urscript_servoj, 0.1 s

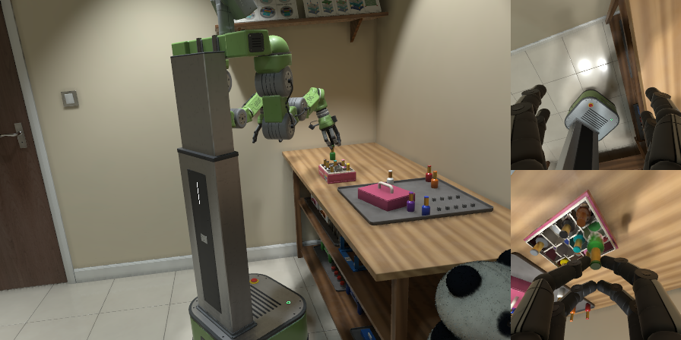R joints -26 5 86 9 22 -122 38, 564 -61 149, 16 -31 -94, 89 45 0, 10, tips 19 -13 147, 18 13 147, -18 8 145, -18 -6 144. L joints 20 -17 88 41 121 147 -132, 474 343 146, 0 0 -100, 62 -79 0, 126, tips 18 74 147, 18 -74 147, -18 -74 147, -18 74 147. Torso joints 660. Base. Camera -867 -1296 581, 58 77 -27, 78 -62 -8
servoj([-0.4491, 0.0958, 1.4987, 0.1505, 0.3798, -2.1369, 0.6572]) # right
rq_move(234) # right
set_thumb([0.019, -0.013, 0.147]) # right
set_index([0.018, 0.013, 0.147]) # right
set_middle([-0.018, 0.008, 0.145]) # right
set_ring([-0.018, -0.006, 0.144]) # right
servoj([0.3539, -0.3003, 1.5424, 0.7216, 2.1041, 2.5688, -2.2952]) # left
rq_move(0) # left
set_thumb([0.018, 0.074, 0.147]) # left
set_index([0.018, -0.074, 0.147]) # left
set_middle([-0.018, -0.074, 0.147]) # left
set_ring([-0.018, 0.074, 0.147]) # left
set_torso([0.660])
set_base([0.000, 0.000, 0.0000])

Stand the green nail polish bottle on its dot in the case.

servoj([-0.4462, 0.0957, 1.4867, 0.1580, 0.3813, -2.1357, 0.6540]) # right
rq_move(255) # right
set_thumb([0.019, -0.006, 0.144]) # right
set_index([0.018, 0.004, 0.144]) # right
set_middle([-0.018, 0.007, 0.144]) # right
set_ring([-0.018, -0.005, 0.144]) # right
servoj([0.3539, -0.3014, 1.5531, 0.7122, 2.1039, 2.5690, -2.2954]) # left
set_torso([0.659])
